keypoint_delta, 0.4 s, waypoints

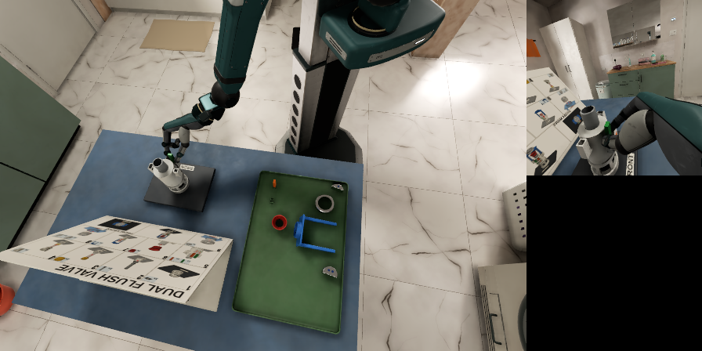R -305 602 330, -29 60 -75, -95 -7 31, 3, tips 15 33 125, 16 58 126, 6 44 70. Base. Camera 1582, -7 91 40, 100 7 0

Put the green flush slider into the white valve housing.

R500500500508501497491500503t500496499i499507499m500500502 B500500500
